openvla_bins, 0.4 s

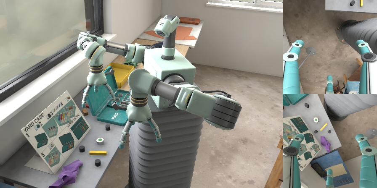R -208 22 1208, -3 85 52, 27 51 -82, 142, tips 0 -82 147, 71 41 147, -71 41 147. L -14 158 963, -4 85 52, -27 -51 82, 142, tips 0 82 147, 71 -41 147, -71 -41 147. Base. Camera 1079, 4 -86 -52

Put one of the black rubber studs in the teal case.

128 130 129 128 128 128 255 128 131 128 125 126 128 131 126 128 128 128 128 128 128 128 255 128 128 128 128 128 128 128 128 128 124 129 124
